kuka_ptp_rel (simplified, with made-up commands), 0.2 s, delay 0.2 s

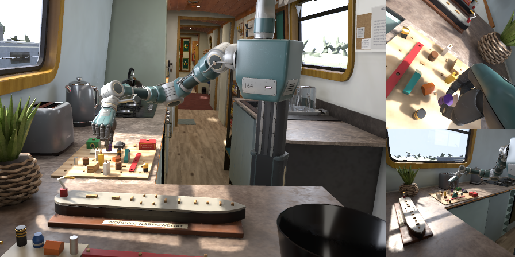R joints -20 56 27 100 83 -67 -40, 418 -435 65, 3 2 -100, 86 51 4, 8, tips 15 29 124, 16 61 125, 7 44 67, -10 40 58, -21 40 53. Torso joints 811. Base. Camera 1281 546 419, -80 -56 -21, -58 82 4

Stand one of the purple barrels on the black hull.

PTP_REL {A1 10.38, A2 -0.24, A3 -12.01, A4 2.41, A5 -6.11, A6 0.67, A7 9.18}
GRIP(0.0)
SET_middle({middle_x 0.0, middle_y 0.0, middle_z -1.4})
SET_ring({ring_x 0.0, ring_y 0.7, ring_z -1.2})
